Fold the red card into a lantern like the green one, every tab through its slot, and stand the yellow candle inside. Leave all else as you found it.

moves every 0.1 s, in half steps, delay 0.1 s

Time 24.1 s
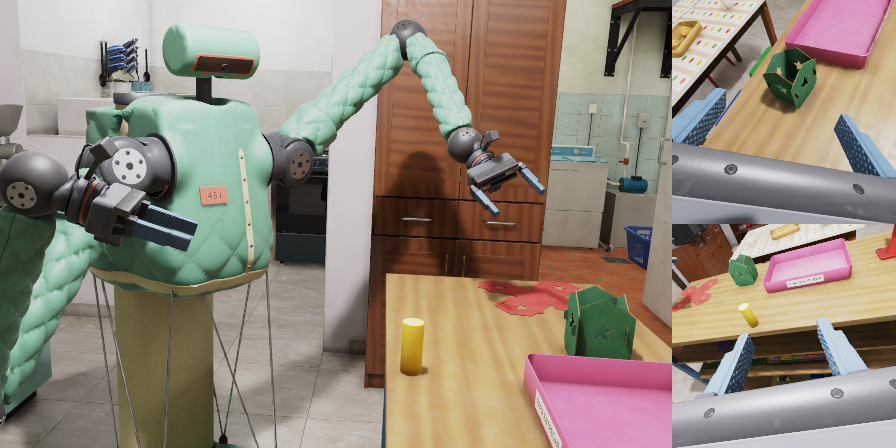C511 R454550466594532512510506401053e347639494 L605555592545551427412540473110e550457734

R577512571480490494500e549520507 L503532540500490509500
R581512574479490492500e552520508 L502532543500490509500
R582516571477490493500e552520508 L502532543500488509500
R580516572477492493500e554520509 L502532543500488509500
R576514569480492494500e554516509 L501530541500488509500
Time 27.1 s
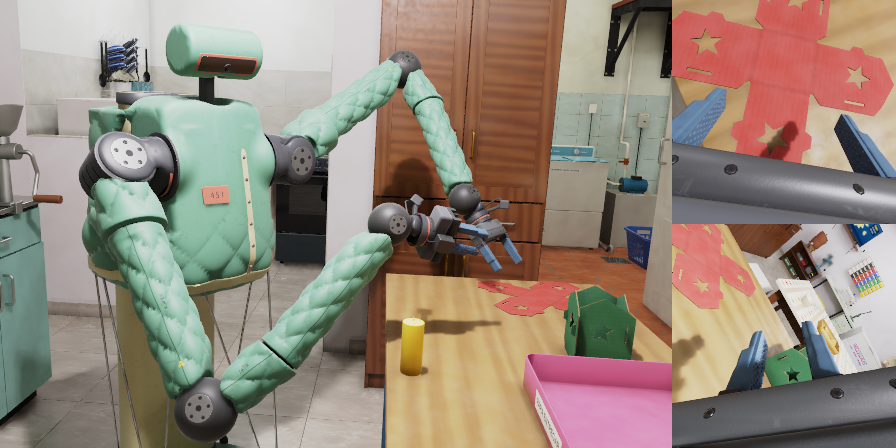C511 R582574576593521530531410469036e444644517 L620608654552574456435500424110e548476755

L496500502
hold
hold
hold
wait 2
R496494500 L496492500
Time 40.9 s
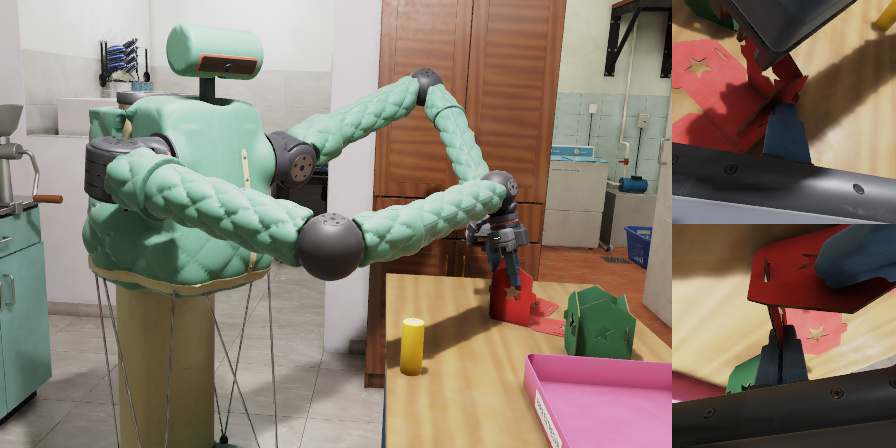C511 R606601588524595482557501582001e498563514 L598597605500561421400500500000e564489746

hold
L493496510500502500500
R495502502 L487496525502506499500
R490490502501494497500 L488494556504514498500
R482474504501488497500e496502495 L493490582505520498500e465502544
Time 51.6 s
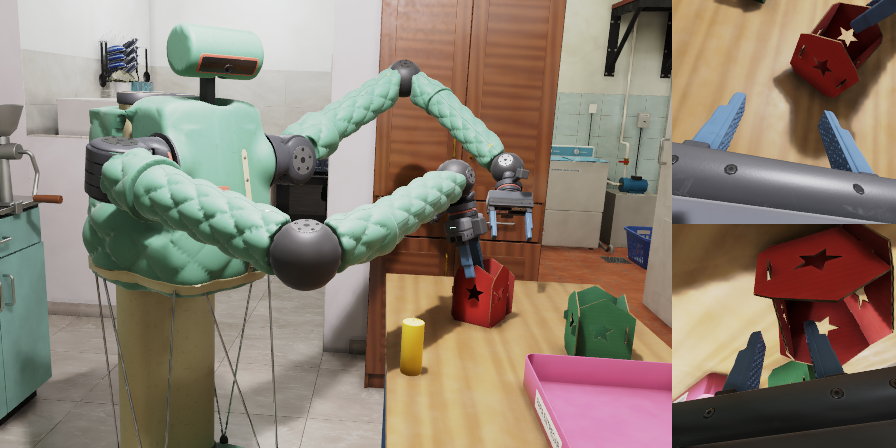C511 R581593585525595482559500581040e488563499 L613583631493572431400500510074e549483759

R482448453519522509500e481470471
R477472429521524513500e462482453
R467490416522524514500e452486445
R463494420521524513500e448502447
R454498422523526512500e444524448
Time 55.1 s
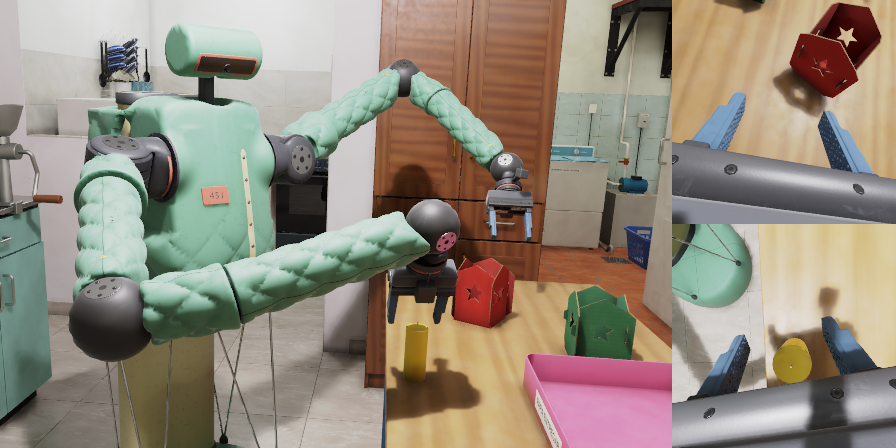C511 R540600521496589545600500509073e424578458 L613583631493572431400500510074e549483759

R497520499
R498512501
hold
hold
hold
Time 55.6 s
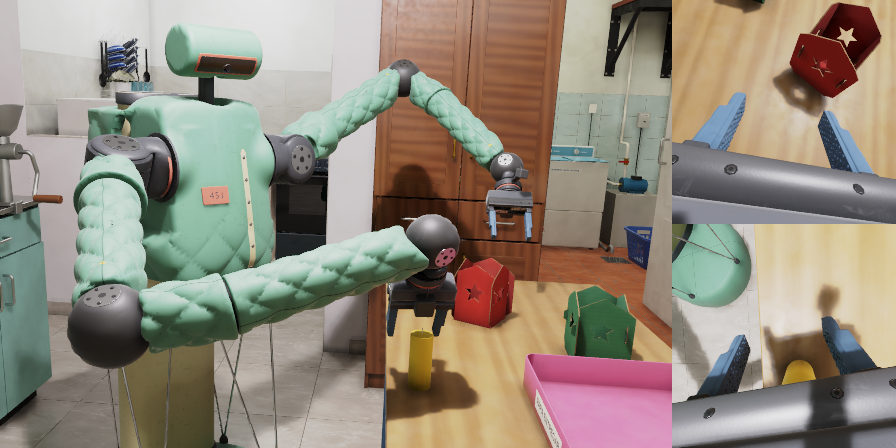C511 R540605521496589545600500509073e423581459 L613583632493572431400500510074e549483759

R500496480
R504496459
R505498447
R504498446
R502496455
R501496467
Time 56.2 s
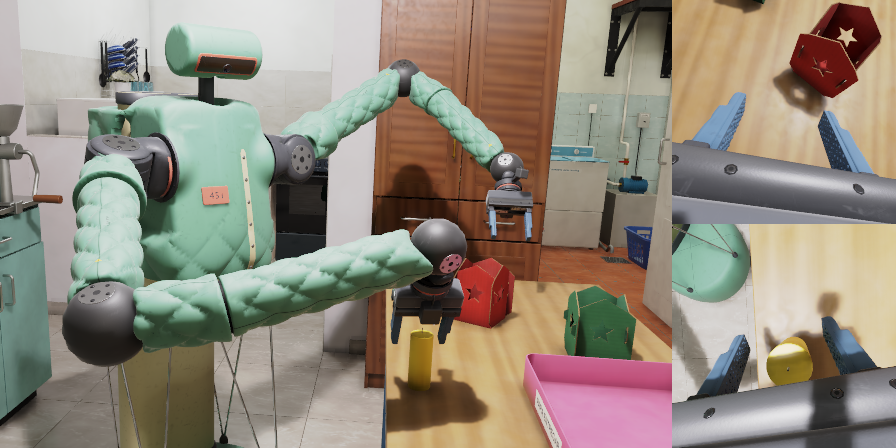C511 R541605511496589545600500509073e422579458 L613583631493572431400500510074e549483759

R499498483
R499498494
hold
hold
R496498502500500500460
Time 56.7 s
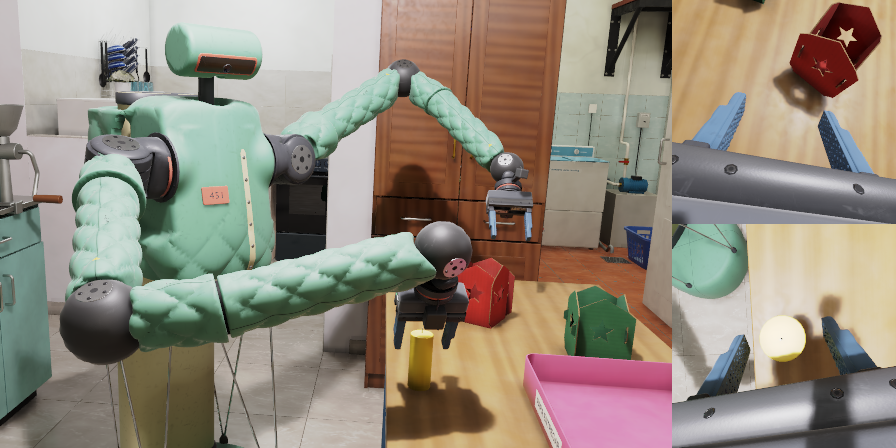C511 R542605506496589545600500509073e422579457 L613583632493572431400500510074e549483760

hold
hold
R497496499
hold
hold
R499494503500500500494
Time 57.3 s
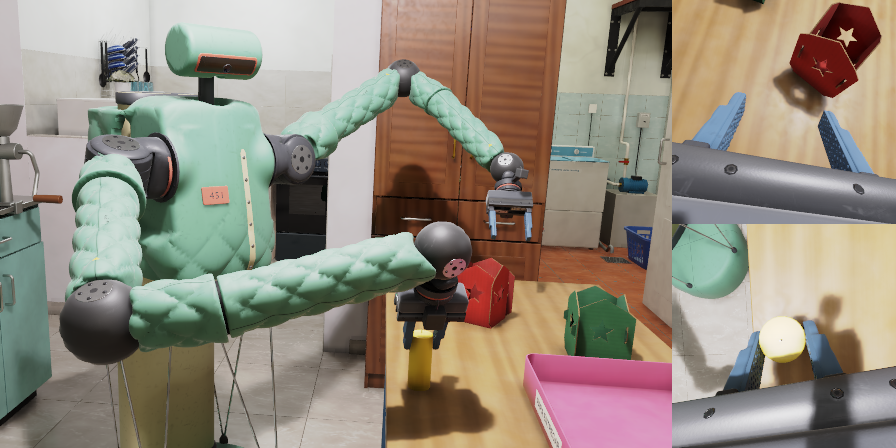C511 R542605506496589545600500509039e421579457 L613583631493572431400500510074e549483760

R502486510500502500500
R509476520500506500500
R520460541500512500500
R531448561500516500500
R542440575500518500500
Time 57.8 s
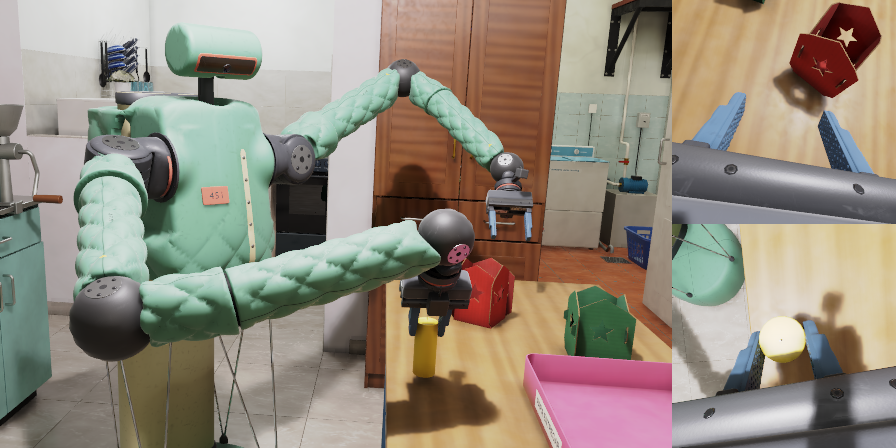C511 R545599513498589546600500502039e425577458 L613583631493572431400500510074e549483760

R545442583500518500500
R547446586500520500500
R547448586501520497500
R547452586501520497500
R548452588500520500500
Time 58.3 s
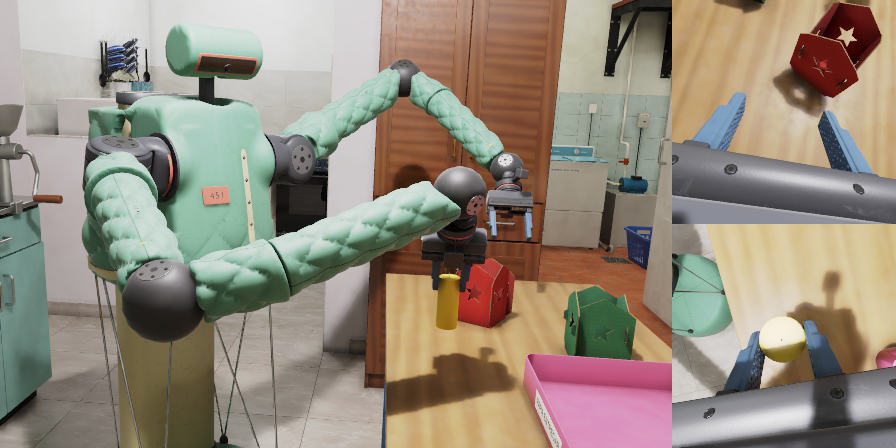C511 R558585535507589545599500485039e441572463 L613583631493572431400500510074e549483759

R550452589500520500500
R550456587500520500500
R549456590501520497500
R548456593501520497500
R546458589500520500500
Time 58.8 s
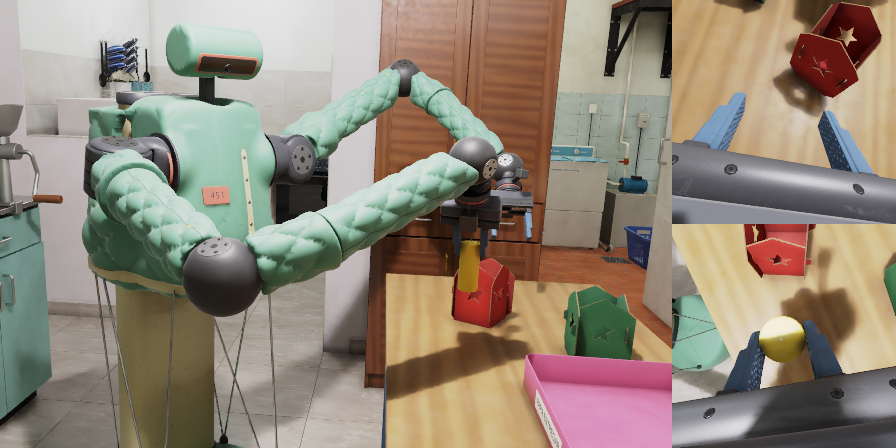C511 R572574559515589543594500467039e459565473 L613583632493572431400500510074e549483759

R548460593500520500500
R548464593499520498500
R541468593501520497500
R529482590502520499500
R518496584500518500500
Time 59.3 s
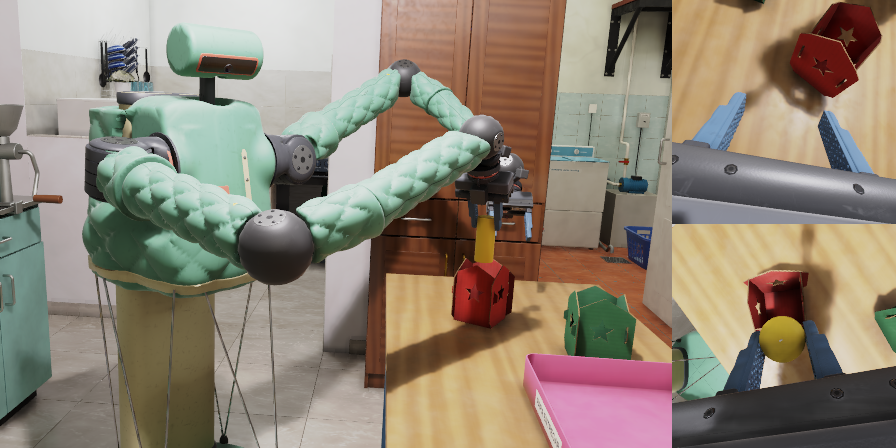C511 R585566584522589539587500450039e477557486 L613583632493572431400500510074e549483759

R513500564499514498500
R511500539499508498500
R505496515
R500496504
R496496500502500499500
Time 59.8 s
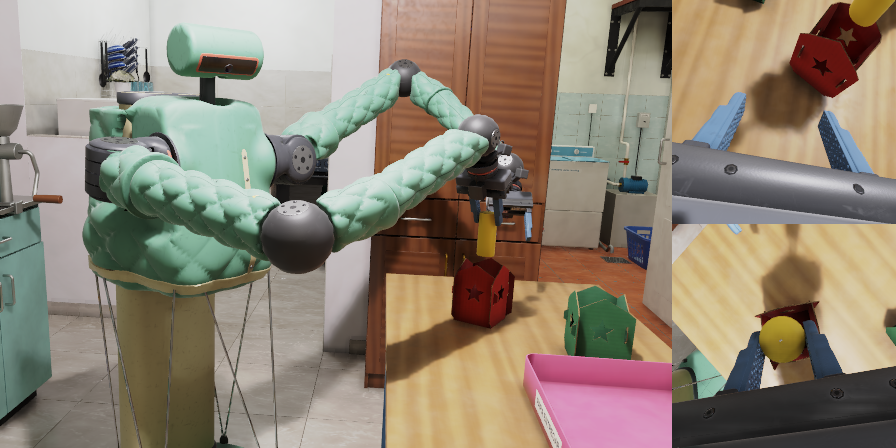C511 R589566596526589537582500443039e485554494 L613583631493572431400500510074e549483759

hold
hold
R498506501
R496522502
R496546500
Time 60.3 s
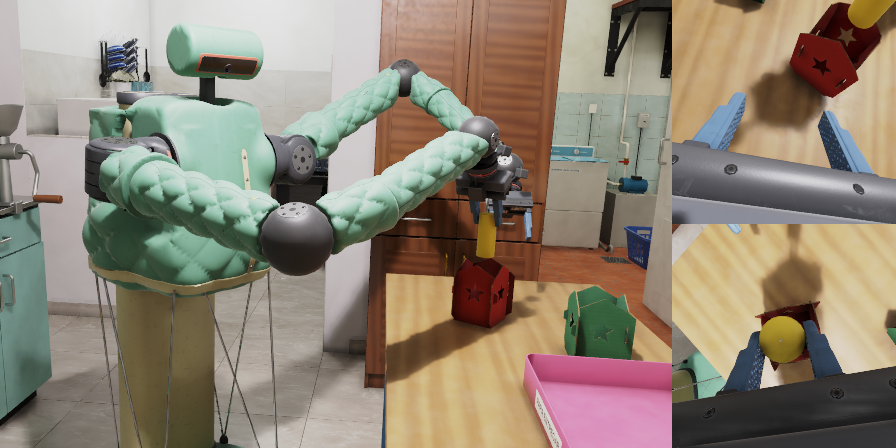C511 R589568596526589537582500443039e485555494 L613583632493572431400500510074e549483759

R495566498
R495580498
R496582500
R494578501
R496570502
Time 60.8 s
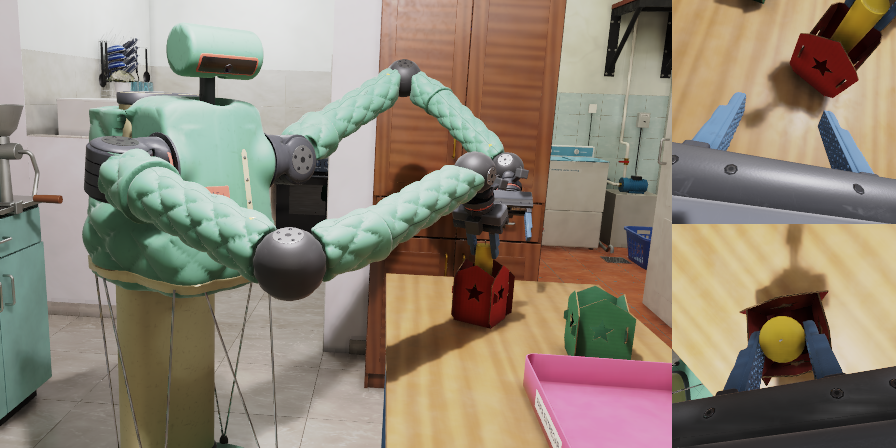C511 R588587596526589538582500443039e482565493 L613583631493572431400500510074e549483759

R496556502
R496540502
R496528500
R496520500
R497516499
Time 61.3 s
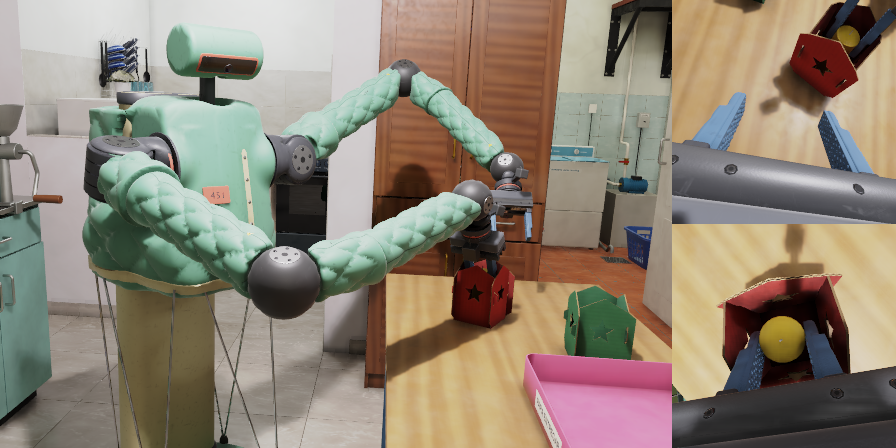C511 R588601596526589537582500443039e480573493 L613583632493572431400500510074e549483759

R497514499
R497508499
R498502501
R498498501
hold
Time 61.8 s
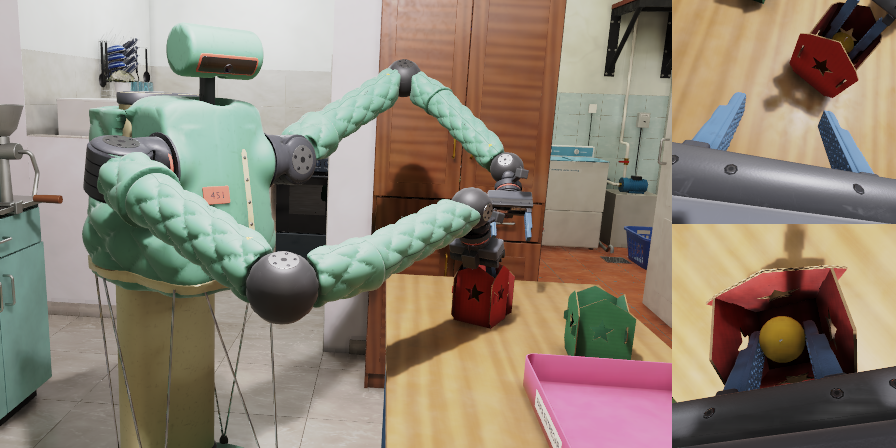C511 R588604596526589538582500443039e480575493 L613583631493572431400500510074e549483759

hold
hold
R497496499500500500510
R497496499500500500508
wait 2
R496492500
R495480498
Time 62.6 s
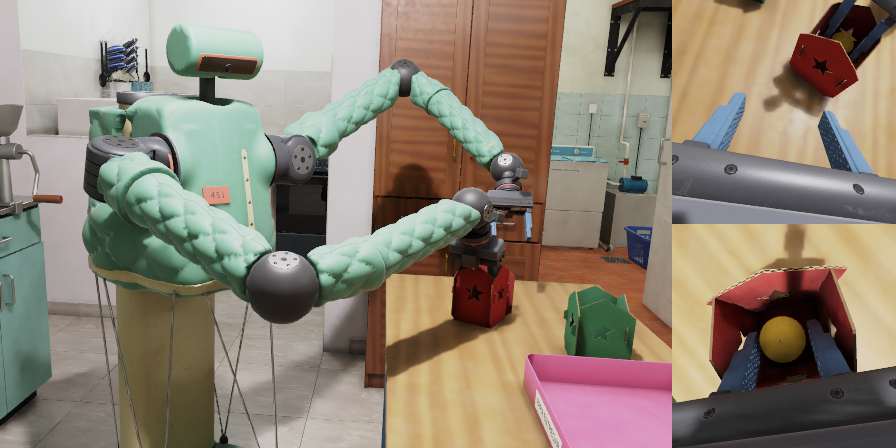C511 R588604596526589537582500443047e480575493 L613583632493572431400500510074e549483759

R493456494
R491432491
R487412486
R482404479
R475406469500500500540
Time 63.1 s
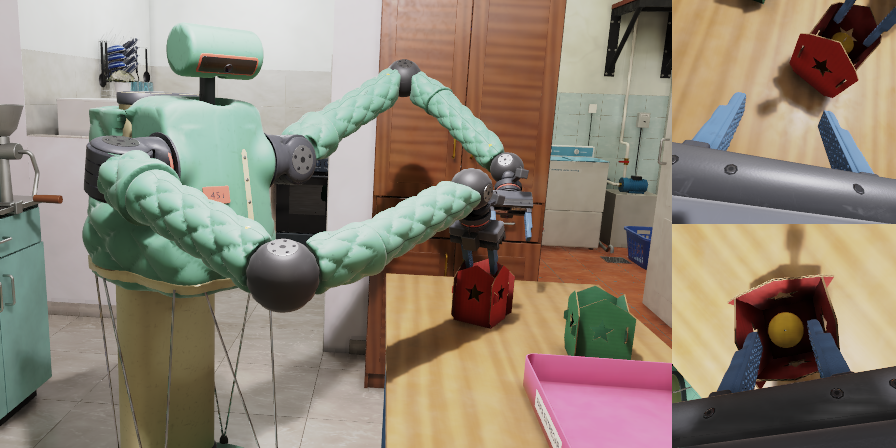C511 R587591594526589537582500443047e480568491 L613583631493572431400500510074e549483759

R466418454500500500540
R458430444500500500540
R455442439500500500531
R463456451
R475468469 L498496501
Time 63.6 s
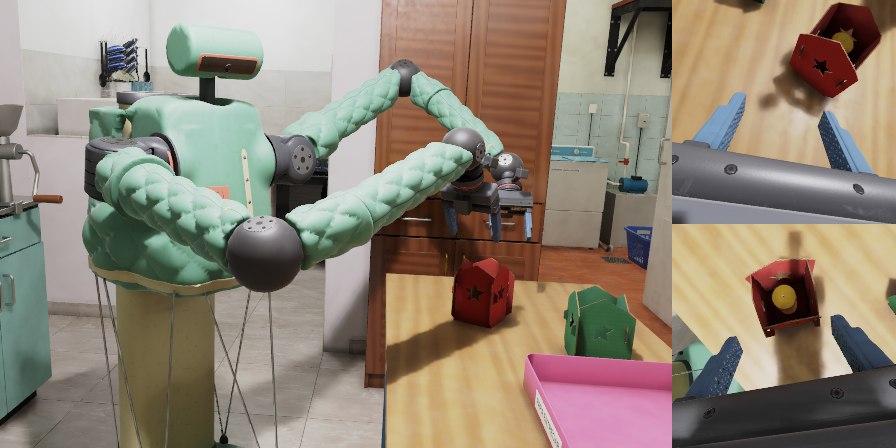C511 R578571582526589537582500442090e472559482 L613583631493572431400500510074e549483759

R486478484
R494490496
hold
hold
hold
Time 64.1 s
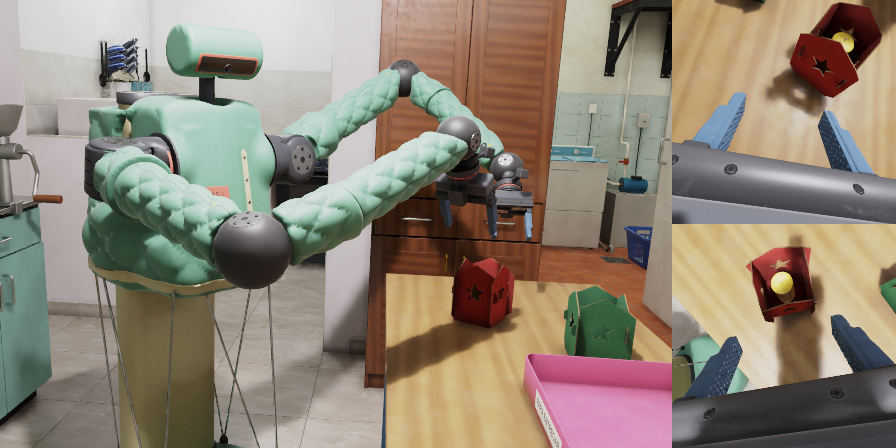C511 R575567577526589537582500443090e469557479 L613583632493572431400500510074e549483759

hold
hold
hold
hold
hold
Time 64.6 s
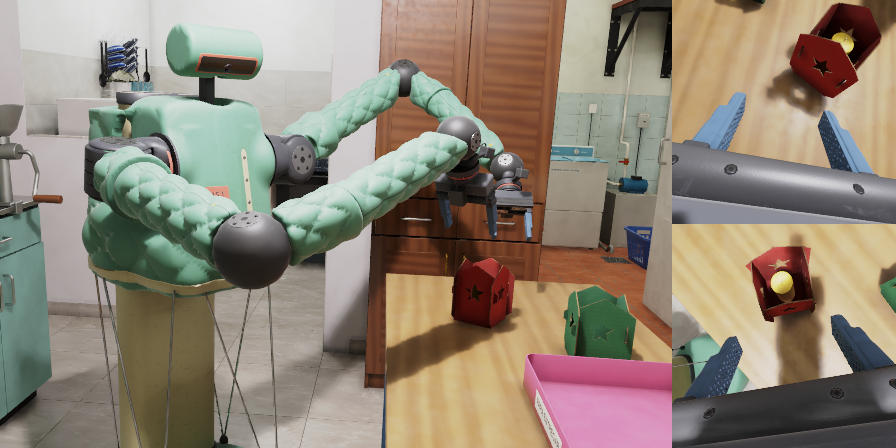C511 R575567577526589537582500443090e469557479 L613583631493572431400500510074e549483759

hold
hold
hold
hold
hold
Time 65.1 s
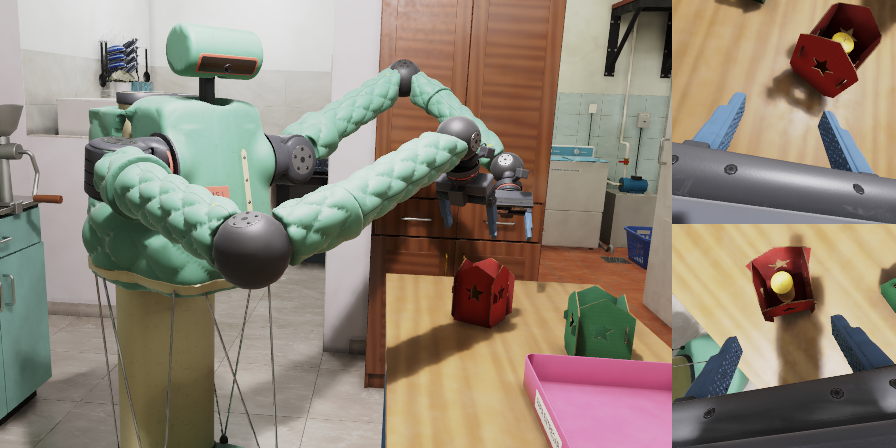C511 R575567577526589537582500443090e469557479 L613583631493572431400500510074e549483759

done
